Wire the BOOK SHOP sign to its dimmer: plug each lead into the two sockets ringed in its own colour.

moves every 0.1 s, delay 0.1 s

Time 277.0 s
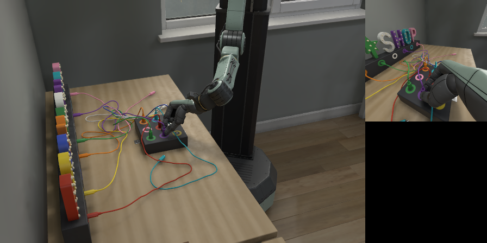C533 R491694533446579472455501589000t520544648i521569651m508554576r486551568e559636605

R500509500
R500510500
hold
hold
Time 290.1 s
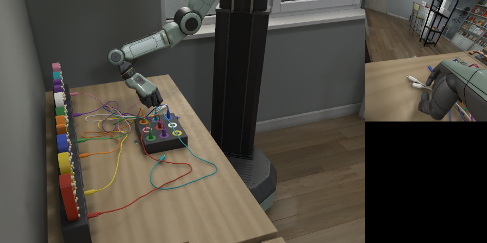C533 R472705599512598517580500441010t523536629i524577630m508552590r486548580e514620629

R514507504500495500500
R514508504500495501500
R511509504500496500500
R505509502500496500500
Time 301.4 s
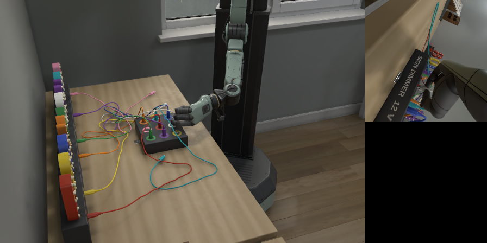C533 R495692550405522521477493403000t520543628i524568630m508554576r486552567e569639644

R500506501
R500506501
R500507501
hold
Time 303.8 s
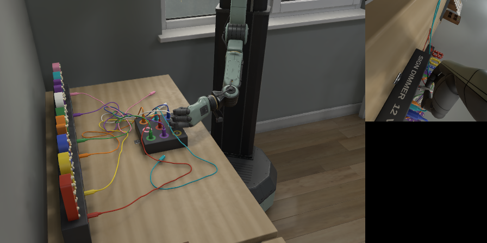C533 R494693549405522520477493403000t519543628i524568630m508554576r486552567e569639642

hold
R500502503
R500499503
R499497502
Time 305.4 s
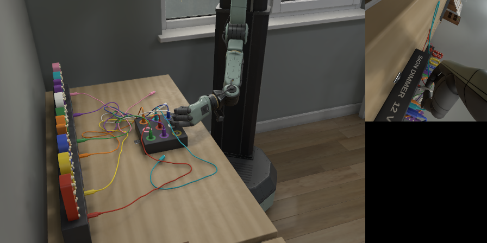C533 R495693549405522521477493403000t519543628i524568630m508554576r486552567e569639643

hold
R500507502
hold
hold
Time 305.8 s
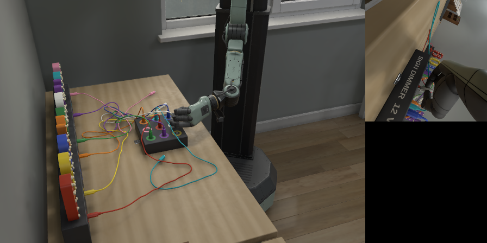C533 R495693549405522520477492403000t518543628i524568630m508554576r486552567e569639642

R500508504
R501509505
R501510506
R501511507
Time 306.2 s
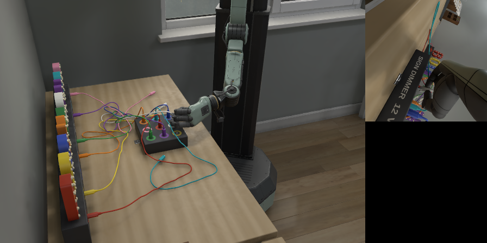C533 R495693549405522520477492403000t517544628i524568630m508554576r486552567e569639643

R500512507
R500513506
R500513505
R500514506
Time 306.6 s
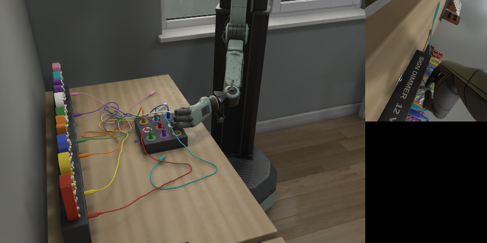C533 R495694549405522520477492403000t515544627i524568630m508554576r486552567e569639642

R499514506t509517491i504481489
R499515506
R499515506
R499515507
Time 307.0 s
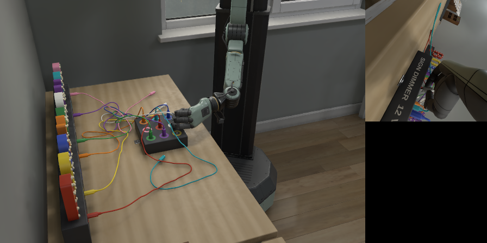C533 R495695549405522520477492403000t513545627i524568630m508554576r486552567e569639642

hold
R500512507
hold
hold
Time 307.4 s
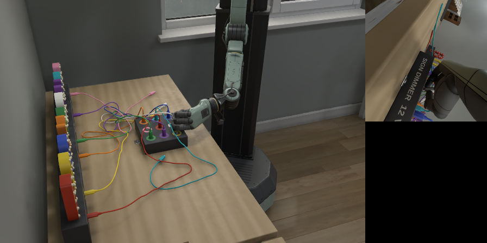C533 R495696550405522520477492403000t513545627i525568630m508554576r486552567e569639641

R500505505t509512494i503486492
R500501505t503504499i501495498
Rt499500500i499500500
Rt500499500i499501500
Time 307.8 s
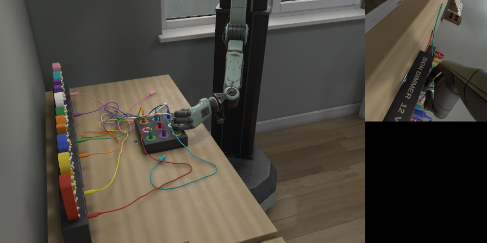C533 R495696551405523521477493403000t513545627i526568631m508554576r486552567e569639642

R501501501i499501500
R502500500t501499499i500501499
R505499499t501497499i499503499
R508497498t504492501i499507499m500499504r500498503
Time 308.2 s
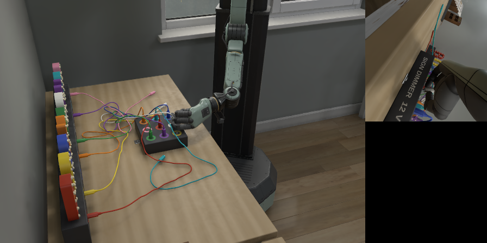C533 R496696551405523521477493403000t512543627i524570631m508554576r486552567e569639643

R512491498t507492502i499508500m500499507r500497507
R514486498t507495502i500504501m500500507r500497508
R514483497t505499501m500500507r500498507
R512483497i500499500m500500506r500500505
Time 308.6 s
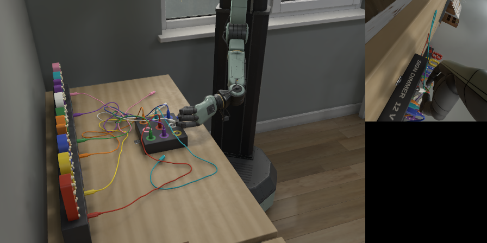C533 R501692550405523520478493403011t520535628i524578631m508553583r486549575e570639645

R508487498m500499505r500500504
R504492499t501500500
Rm500500502
hold
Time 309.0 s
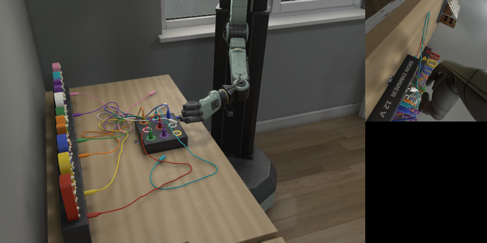C533 R504687549405523520477493403010t522535629i524577630m508552589r486548579e570639647

R500500500
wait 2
R500494500
R500487500
R500482500501498497500
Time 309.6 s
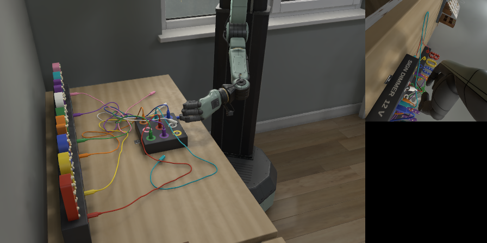C533 R504685549405522521477493403010t522535629i524577630m508553590r486548580e570639647

R500480501502496494500
R499479501502494490500
R498479501503493487500
R497481501503492486500
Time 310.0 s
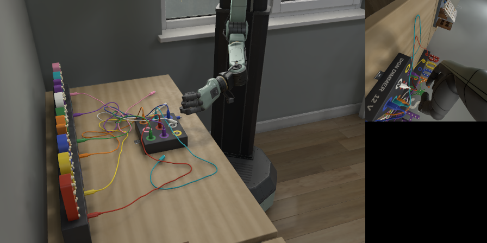C533 R504677549407533515484498401010t522535629i524577630m508553590r486548580e571639654

R496484501503492487500
R494487500502492487500
R492490501502492488500
R491493502503493488500
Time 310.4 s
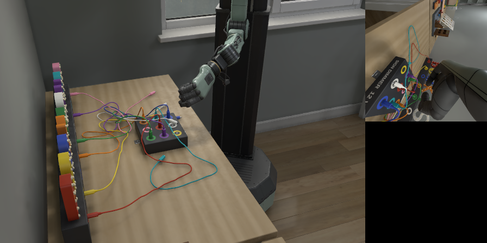C533 R502671549414551505496504400010t522535629i524577630m508553590r486548580e573639659

R490495502503493488500
R488497501503493488500
R487499502503493487500
R487500502503492486500
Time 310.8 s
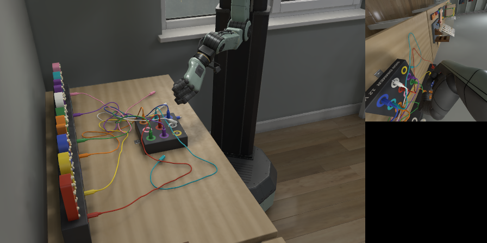C533 R498670550425566499508508401010t522535629i524577630m508553590r486548580e574639656

R486501502503491485500
R486503501503491485500
R487506501503491485500
R489510501504491485500
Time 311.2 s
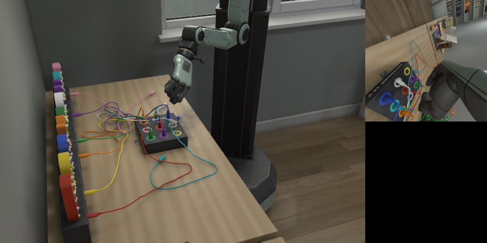C533 R492671550441581493524509403010t522535629i524577630m508553590r486548580e570639648

R491512501504491484500
R495514501504492484500
R497516500503492485500
R498518500503491485500
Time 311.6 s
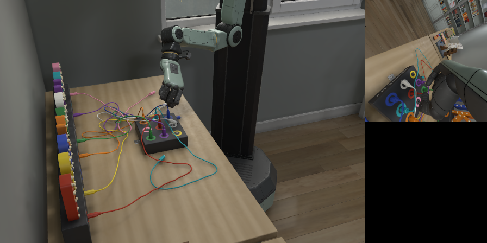C533 R490677551463592491538506408010t522535629i524577630m508553590r486548580e559638639

R499519500504491485500
R499519500503493487500
R499518500502495491500
R500515500501497495500
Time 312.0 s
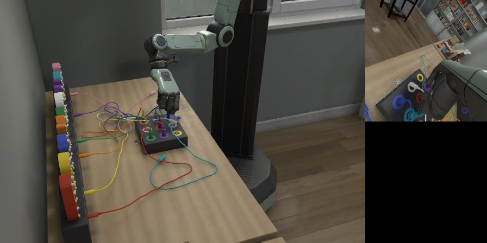C533 R490686551484598491550501413010t522535629i524577630m508553590r486548580e549636632

R500511500
R500507500
R500503500
R500501500
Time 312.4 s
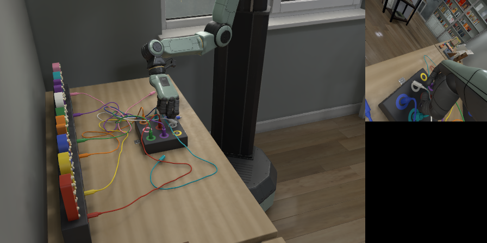C533 R491690550487599492552500414010t522535629i524577630m508553590r486548580e547635631

hold
hold
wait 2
R504502499
R508504498
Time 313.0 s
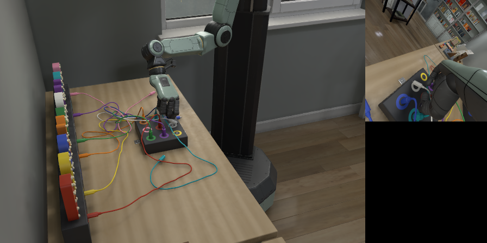C533 R491690550486599492551500414010t522535629i524577630m508553590r486548580e547635631

R511507497
R512509496501501500500
R509510497
R504510499
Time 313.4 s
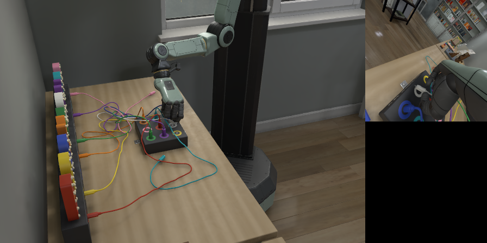C533 R495694549486599493551501414010t522535629i524577630m508553590r486548580e549636631

R501510500
R500509500
R500506500
R501504500
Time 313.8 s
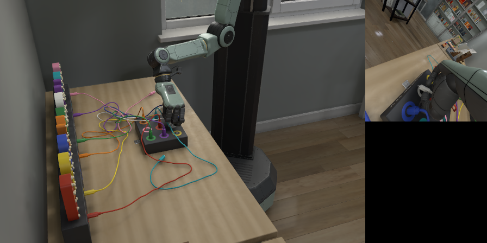C533 R496698549486599493551501414010t522535629i524577630m508553590r486548580e550636632

R501503500
R500501500
hold
hold
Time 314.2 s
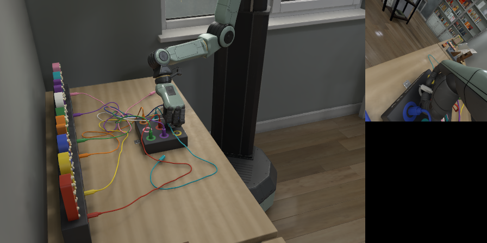C533 R496699549486599493551501414010t522535629i524577630m508553590r486548580e550636632

Rt500501500i500498500
Rt500505500i500495500
hold
Ri500495500
Ri500495500
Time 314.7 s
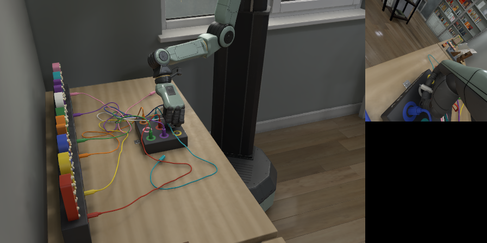C533 R496699549486599493551501414004t522540629i524573631m508553590r486548580e550636632

Rt500498500i500499500
Rt501503498i501495497m500500498r500500499
Rt502513494i503486493m500499496r500500496
Rt503519491i504482490
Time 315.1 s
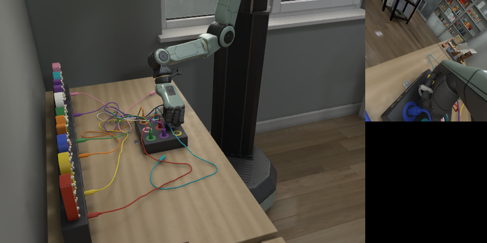C533 R496699549486599493551501414002t522540628i524569630m508553588r486548579e550636632

Ri503483491m500500496r500500496
Rm500500496r500500497
R500498500m500500496r500500497
R500495500t503518491m500500496r500501497
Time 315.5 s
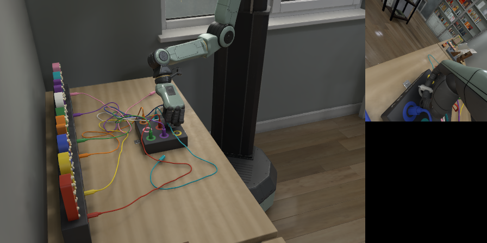C533 R496699549486599493551501414000t522541628i525567630m508552583r486548574e550636632

R500492500m500500496r500501497
R500492500
R500492500m500501497r500501497
R500493500
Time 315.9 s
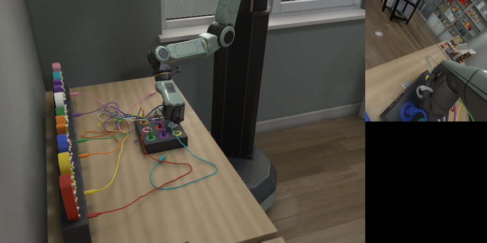C533 R496696549486599493551501414000t521542628i525568630m508552579r486549571e550636632

hold
R500499500i503483490m500501498r500502498
hold
hold
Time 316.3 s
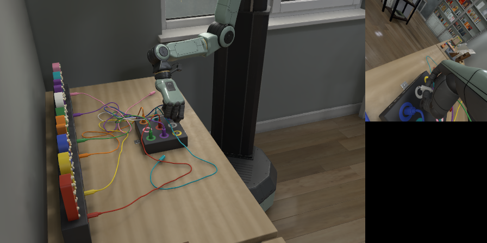C533 R496694549486599493551501414000t521542628i525568630m508554576r486551568e550636632

R500493500
R501486500
R501482500499502502500
R501481500499504504500
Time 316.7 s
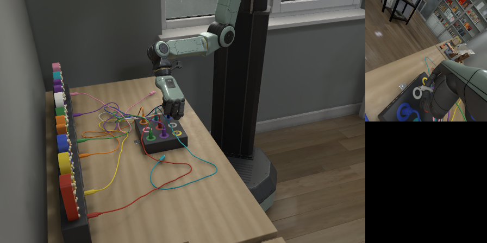C533 R496690549486599492550501414000t521542628i525568630m508554575r486552567e550636632

R501480500499506508500
R501481500498508511500
R502481500497509512500
R502481500497510514500
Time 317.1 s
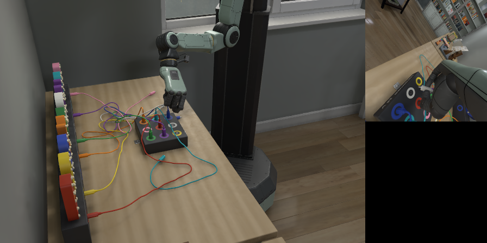C533 R496682549472596492541504409000t521542628i525568630m508554575r486552567e556637636

R502481500497511515500
R503482499497511514500
R505484499497511514500
R507487498497511515500
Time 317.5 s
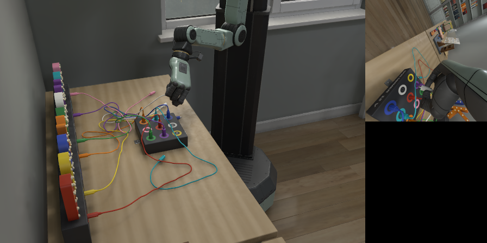C533 R496673549452587495524507403000t521542628i525568630m508554575r486552567e565639643

R510496497497511515500
R512504496497511514500
R510510497497511514500
R507513498498510514500
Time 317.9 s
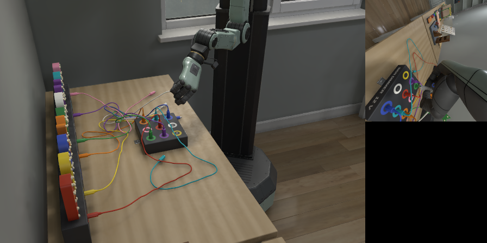C533 R499671548434575502505507400000t521542628i525568630m508554575r486552567e571639650

R505515499498509513500
R503516499497509513500
R502516500497510513500
R500517500498510513500
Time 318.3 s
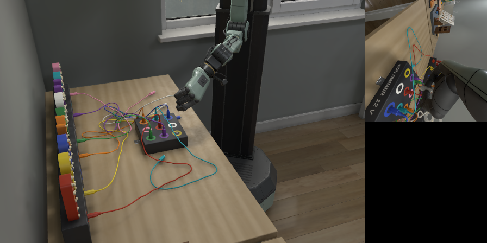C533 R500678548421561510489503401000t521542628i525568630m508554575r486552567e572639654

R495518501498510514500
R491518502497511514500
R490517503497509512500
R490514502498506509500
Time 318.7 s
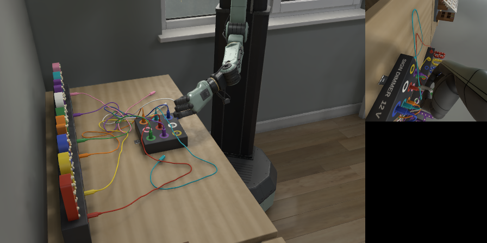C533 R498685549413544522474495404000t521542628i525568630m508554575r486552567e570639650

R492513503499504505500
R496510501
R498507501
hold
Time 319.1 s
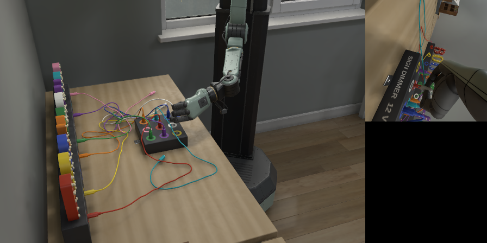C533 R495690549411539525469492405000t521542628i525568630m508554575r486552567e570639645

R500501500
hold
hold
R500500500
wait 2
R498503501
R496506502499500499500
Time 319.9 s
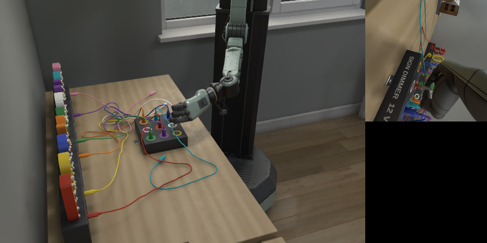C533 R495690550411539525469492405000t521542628i525568630m508554575r486552567e569639645

R496506502
R498504501
R500503500
R501503500
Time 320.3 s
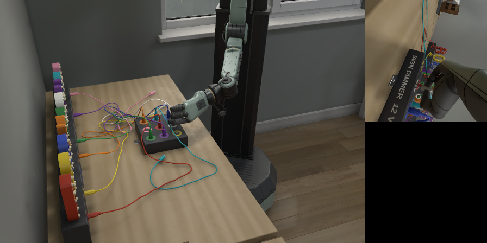C533 R493693550412540525469491405000t521542628i525568630m508554575r486552567e569639645

R501503500
R500503500
R500503500
R500503500
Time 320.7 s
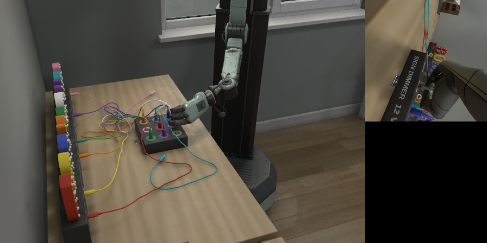C533 R494694550412540525469491405000t521542628i525568630m508554575r486552567e569639644

R500503500
R500504500
R500504500
R500505500
